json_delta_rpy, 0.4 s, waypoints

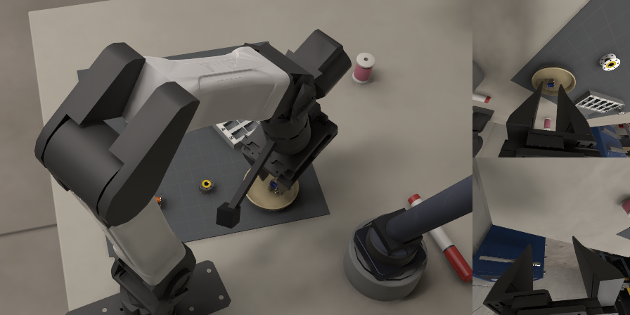R 338 -310 121, 44 10 -89, -41 91 -10, 75. L 156 85 25, 14 -28 -95, 91 42 1, 30. Camera -326 396 919, 50 -26 -83, -40 -91 4

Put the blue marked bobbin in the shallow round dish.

{"left": {"position": {"x": -6.5, "y": 13.1, "z": 26.6}, "rotation": {"roll": 1.4, "pitch": 0.7, "yaw": 0.3}}}
